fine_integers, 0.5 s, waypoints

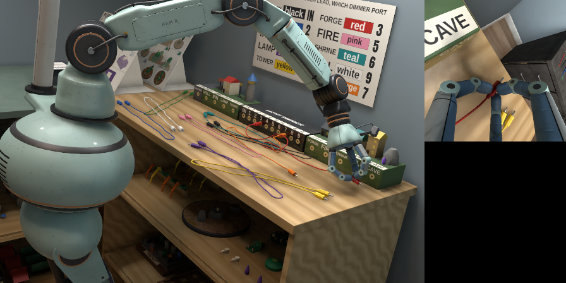R 578 -386 37, 1 -58 -82, -85 -43 30, 10, tips 0 -14 132, 9 6 132, -11 8 133. Base. Camera -437 -1158 539, 54 77 -34, 84 -54 11
57754,-38643,3684,22500,-12569,4092,1003,0,-1423,13241,949,551,13160,-1127,802,13255,0,0,0

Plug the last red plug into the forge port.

57735,-35928,7087,23121,-11441,4604,0,0,-1075,13028,956,572,13150,-820,211,12952,5,0,0
